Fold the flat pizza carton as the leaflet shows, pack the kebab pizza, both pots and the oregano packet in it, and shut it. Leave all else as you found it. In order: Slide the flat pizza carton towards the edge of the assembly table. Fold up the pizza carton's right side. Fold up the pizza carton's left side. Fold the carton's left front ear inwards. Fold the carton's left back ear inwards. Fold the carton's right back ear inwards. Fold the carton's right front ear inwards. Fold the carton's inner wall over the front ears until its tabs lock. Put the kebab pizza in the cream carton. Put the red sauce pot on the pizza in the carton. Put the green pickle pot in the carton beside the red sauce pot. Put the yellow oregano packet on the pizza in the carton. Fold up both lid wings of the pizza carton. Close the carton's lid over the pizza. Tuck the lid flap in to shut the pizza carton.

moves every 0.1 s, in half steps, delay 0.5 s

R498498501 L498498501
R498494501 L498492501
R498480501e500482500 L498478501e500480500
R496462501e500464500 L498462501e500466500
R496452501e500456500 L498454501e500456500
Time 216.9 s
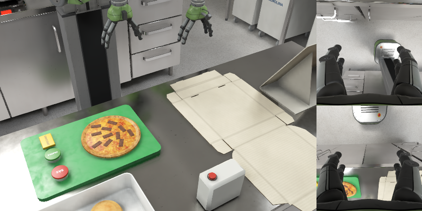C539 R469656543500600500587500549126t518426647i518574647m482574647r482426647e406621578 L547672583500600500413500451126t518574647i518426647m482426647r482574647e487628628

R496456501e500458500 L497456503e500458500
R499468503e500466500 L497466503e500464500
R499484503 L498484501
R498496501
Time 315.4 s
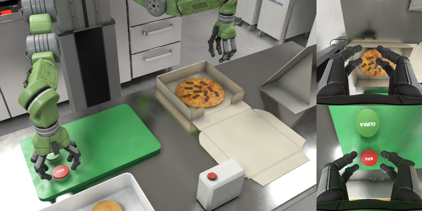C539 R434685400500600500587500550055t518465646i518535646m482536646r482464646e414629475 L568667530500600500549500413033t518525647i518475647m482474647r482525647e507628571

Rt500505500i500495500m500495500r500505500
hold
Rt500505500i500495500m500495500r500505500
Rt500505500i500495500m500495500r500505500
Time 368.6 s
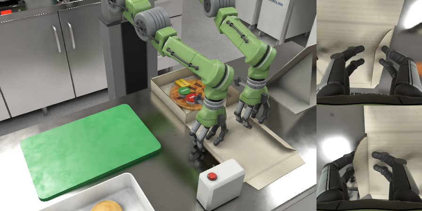C539 R547694436498600492585505552033t519465646i518514642m482518643r482469646e500619500 L586691457503600492585502553038t519536646i518483644m482482645r482532646e560615535

Ri500518506 L495498504i500496501m500496501r500504501
Rt500501500 L500474506t500492500i500499500m500501500r500501500
Ri500519506r500500499 L508456512t500492499i500503499m500504499r500496499
L519450517t500496499i500502499m500502499r500497499
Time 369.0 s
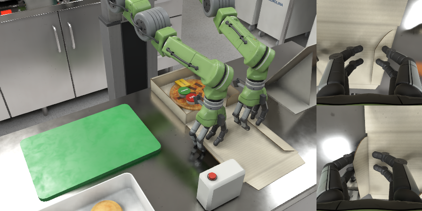C539 R547693435498600492585505552033t518466646i518515642m482518643r482469647e500619500 L585691457503600492585502553045t518537646i518476645m482476645r482526645e560614535

Ri500520506 L529460524i500507500m500506500r500499500
R499512509 L542478530502498499500t500502500i500494501m500493501r500505501
L547498532505498496500t500503501i500492501m500492501
Rt501500500i500521506 L545514533506500492500
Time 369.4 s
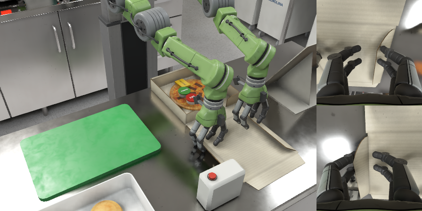C539 R547693435498600493585505553033t518466647i518515642m482518643r482469647e500619500 L585686458503600491585503553042t518532647i518474646m482474646r482528646e560615536

L534530526506500492500
L520544514507500495500r500501500
Ri500522505 L508546504506500498500
Rt500501499i500521505 L501538502504500499500
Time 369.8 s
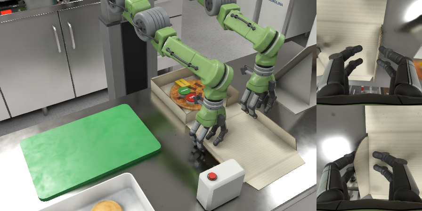C539 R547693435498600493585505553033t518466647i518515642m482518643r482469646e500618500 L593681463504600492584501554043t518531646i518472646m482472646r482530646e563615540

Rt499502499 L499530503
Rt499503500 L499524503
R502506506497500499500 L499522504
R506494500494500494500 Li500498502
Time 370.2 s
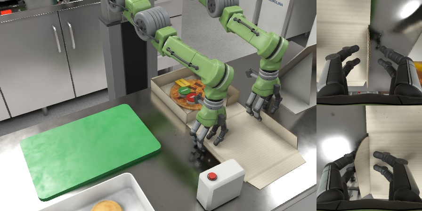C539 R547693435498600493585505553035t519466646i518517643m482518643r482469646e500618500 L598688466507600496584496554048t518532647i518468646m482469646r482531646e565617540

R515486499492500494500i500516504 Li500497503
R523484507491500499500i500509503r500500501
R531482515t501501500i500497500 Li500496504
R533482520496500501500i500485496 Li500495504m500498501
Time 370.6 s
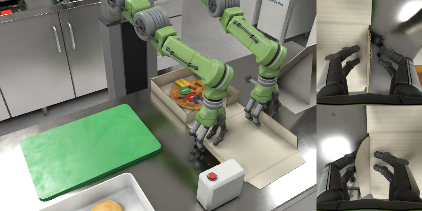C539 R547693435499600492585505553037t518468646i518521644m482518643r482469646e500619500 L598693465507600497584496553046t518532647i518470644m482469646r482532646e565615538

R536486524t500503499i500484495 Li500493504
R536490525501500497500t500504499i500488496r500504499 Li500492504
R534496526504500494500t500506499r500506499 L499520509i500490504
R534504526506498492500t500508498r500508498 Li500487505
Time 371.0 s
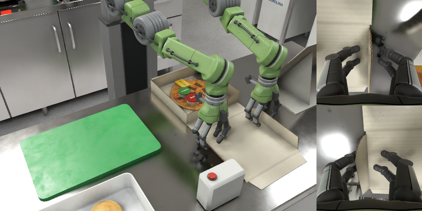C539 R551690436501599488585506553052t519467647i518535648m482518643r482467647e500623503 L598693465506600497585496553044t518532647i518472644m482469646r482532646e566615537

R532514525507498489500t500510498r500509498 Li500485505
R526524521506500492500t500512498r500510498 Li500483505m500497500
R518526515504500494500t500513498r500509498 Li500482504m500499500
R511518513t500514498r500509498 Li500480504
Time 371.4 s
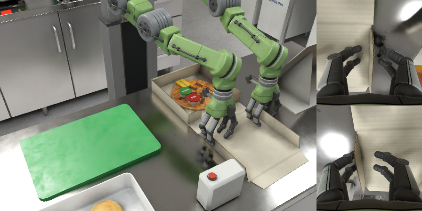C539 R557689439503599488585504553040t519463647i518518643m482518643r482463647e503621504 L598693465506600497585496553041t518532647i518475645m482470646r482532646e566615538

Rt500516498r500503500 Li500479504m500501500
Rt500515498r500497501 Li500478504
Rr500495501 Li500478503
Rr500496501 Li500477503
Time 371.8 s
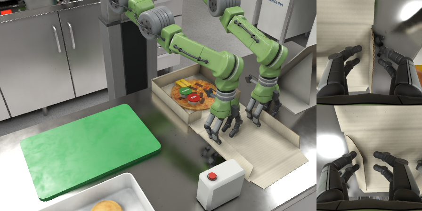C539 R561691442507599491584499554039t519462646i518518643m482518643r482470645e505619504 L598692465507600497584496553041t518532647i518475646m482467647r482532646e566615537

R499498503 Li500476503
R496476501t500506499 Li500476503
R490456495t499502500 Li500475502
R480450490t499499501 Li500474502
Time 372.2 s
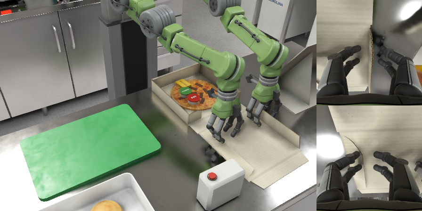C539 R562691443507599491584499554030t519472645i518518643m482518643r482471646e505619504 L599692466506600497584496553043t518532647i518473646m482468647r482532646e566615538

R469458483501500497500t500498501 L492514503498498494500t500499500m500501500
R458468476502500495500t500494501i500505501m500506501 L490496501492498490500
R452478470504500492500t500493501i500511503m500511503 L495486491488500485500t500498500i500496502m500503500r500498500
R449482469502498489500i500512503m500511503 L507490477488502485500t500495499i500515498m500508498r500493499
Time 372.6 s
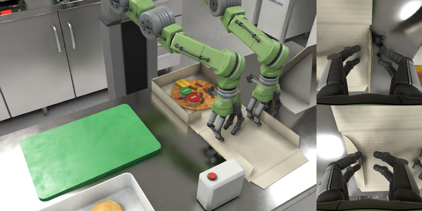C539 R562686443508599492584498554025t519476645i518518643m482518643r482469646e504621504 L599692466506600497585496553045t518532647i518471646m482468647r482532646e566615538

R458488476501498491500i500509502m500508502 L517492462490500484500t500492498i500525496m500512497r500488498
R476494491501500496500i500505501m500505501 L522494459491500486500t500491498i500521495m500512497r500487497
Rt500499500 L517494471494502489500t500500501i500500501m500498501r500502501
L509494490i500494502m500494502r500506502
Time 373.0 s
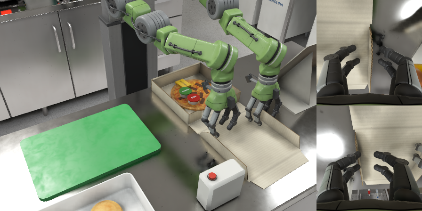C539 R555680439511599492584495554031t518473646i518520644m482521644r482468646e500623503 L599691465509599494584496554058t518531647i518457648m482468647r482532646e565619540

Ri500501500e501500497
Lt500502500i500497500m500497501e501498502
Lt500499500i500501500m500500501r500499500
Lt500495499i500507499m500506499r500494499
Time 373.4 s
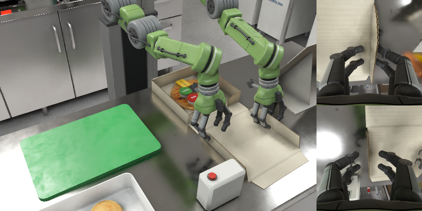C539 R549678434516598494583490554046t518469646i518531647m482531646r482468646e494626501 L603690456519597487584490553026t518523645i518480645m482480644r482520645e564613536

Lt500498500i500502500m500502500r500498500
Lt500499500i500501500m500502500r500499500
Lt500496499i500506499m500506499r500494499
Lt500499500i500501500m500501500r500499500
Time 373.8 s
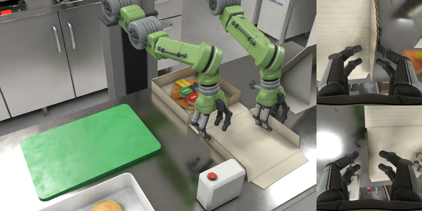C539 R549678434516599494584490554047t518468646i518532647m482531646r482468646e494627501 L604690455520597487584490553037t518527646i518474647m482474646r482526646e564612535

Lt500496500i500506499m500506499r500495499
Lt500501501i500498501m500498501r500502501
hold
Lr500502501
Lm500499500
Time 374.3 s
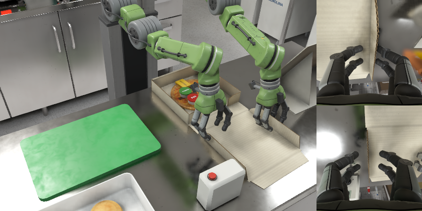C539 R549678434516599494584490554048t518468646i518532647m482531646r482468646e494627501 L604690455520597487584490553028t518523646i518478646m482478646r482522646e564612535

hold
hold
hold
R482494485501504496500 L501498508497500499500t500497500i500503500m500503500r500497500
R465488468502508489500 L503498508t500495500i500505500m500505500r500495500
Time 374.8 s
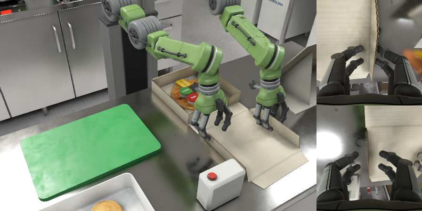C539 R549678434516599494584490554048t518468646i518532647m482531646r482468646e494627501 L604690455520597487584490553027t518522647i518479647m482478647r482522647e564612535

R456486458504510486500 L505498507497500499500t500495500i500505500m500505500r500495500
R454486459504510488500 L504494505497500497500t500495500i500505500m500505500r500495500
R456482458502510489500 Lt500495500i500505500m500505500r500495500
R462476463502510487500 Lt500495500i500506500m500505500r500495500
R471462472502512487500 Lt500495500i500506500m500505500r500495500
R481450481501514489500 Lt500495500i500506500m500505500r500495500
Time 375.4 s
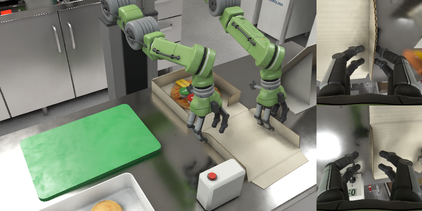C539 R545677430520598494585485551048t518468646i518532647m482532646r482468646e491626499 L605690455521597486584490553020t518518647i518482647m482481647r482519647e564613536

R488440489499514490500 Lt500495500i500506500m500505500r500499500
R491440493499514492500 Lt500495500i500505500m500505500
R491438493499514492500 Lt500499499i500502499r500498499
R493442492501512491500 L498498505498500501500t500488493i500518490m500516491r500481491
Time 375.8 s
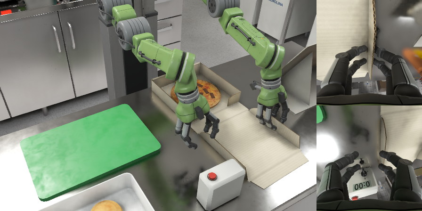C539 R536672420530595495587475543048t518468646i518532647m482532646r482468646e484623493 L605690455522596485584490553006t518511647i518489647m482488647r482513647e564615536

R494464496500508494500 L498490505492500496500t500477486i500533478m500530480r500466480e491542516
Re499500492 L494478513486500490500t500469480i500542467m500538470r500458470e479580543
Re502508495 L491472518481500488500t500470480i500541468m500537471e475578551
L492468520478498486500r500461471
